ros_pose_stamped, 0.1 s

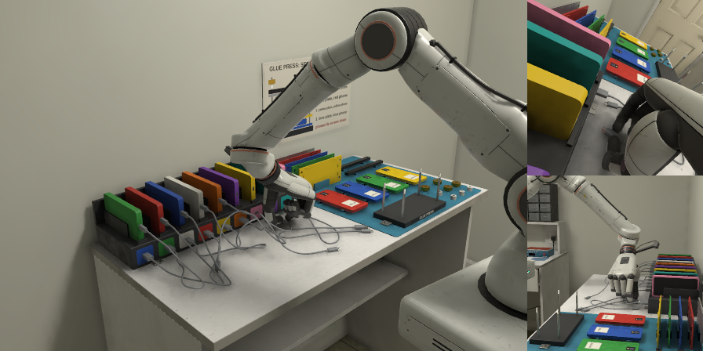R 699 49 3, 15 -3 -99, 1 -100 3, 0, tips 25 51 154, 26 82 157, 9 63 96, -14 59 85, -30 57 78. Base. Camera -288 748 572, 79 -51 -34, -55 -84 -2
pose: {position: {x: 0.6991, y: 0.0495, z: 0.0029}, orientation: {x: 0.997, y: 0.008, z: 0.078, w: 0.015}}
gripper: {position: 0.0004}
thumb: {thumb_x: 0.0249, thumb_y: 0.0509, thumb_z: 0.1537}
index: {index_x: 0.0255, index_y: 0.0824, index_z: 0.1575}
middle: {middle_x: 0.0094, middle_y: 0.0627, middle_z: 0.0962}
ring: {ring_x: -0.0141, ring_y: 0.0586, ring_z: 0.0854}
little: {little_x: -0.0303, little_y: 0.0571, little_z: 0.0777}
base: {forward: 0.0000, left: 0.0000, turn_left: 0.000}

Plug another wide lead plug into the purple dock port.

pose: {position: {x: 0.6992, y: 0.0494, z: 0.0023}, orientation: {x: 0.997, y: 0.008, z: 0.077, w: 0.015}}
gripper: {position: 0.0045}
thumb: {thumb_x: 0.0248, thumb_y: 0.0487, thumb_z: 0.1537}
index: {index_x: 0.0246, index_y: 0.0854, index_z: 0.1575}
middle: {middle_x: 0.0093, middle_y: 0.0628, middle_z: 0.0964}
ring: {ring_x: -0.0143, ring_y: 0.0589, ring_z: 0.0849}
little: {little_x: -0.0299, little_y: 0.0572, little_z: 0.0775}
base: {forward: -0.0001, left: 0.0000, turn_left: 0.000}
